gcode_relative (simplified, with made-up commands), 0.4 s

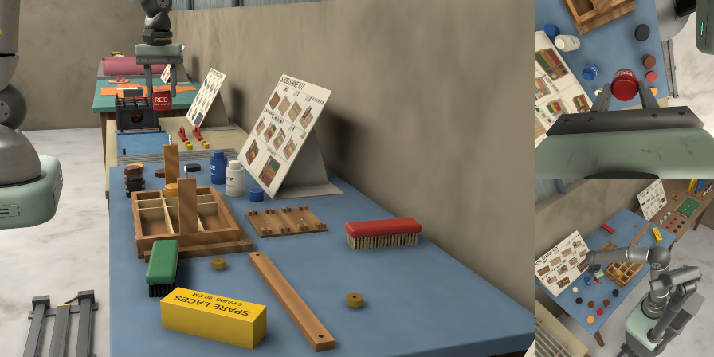R 405 129 250, 1 0 -100, -97 26 -1, 48. Base. Camera 289 -1325 441, 25 93 -28, 96 -26 0

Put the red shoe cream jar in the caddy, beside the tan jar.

G91 G1 X0.0 Y0.0 Z0.0 A0.0 B0.0 C0.0 S37.8
M100 (base) 0.0 -49.3 0.0
